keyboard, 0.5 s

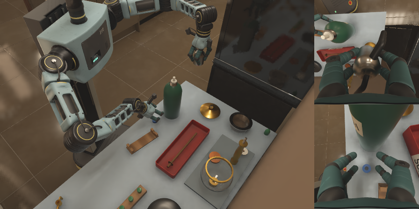R -7 971 774, 48 76 43, 66 0 -75, 42, tips 19 -29 131, 19 29 131, -19 30 131, -19 -29 131. L 195 708 888, 0 100 0, 71 0 71, 28, tips 19 23 130, 19 -22 130, -19 -22 130, -19 22 130. Base. Camera 1041, 0 76 65, 100 0 0

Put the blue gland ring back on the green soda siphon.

R> f14 w1 L> x15
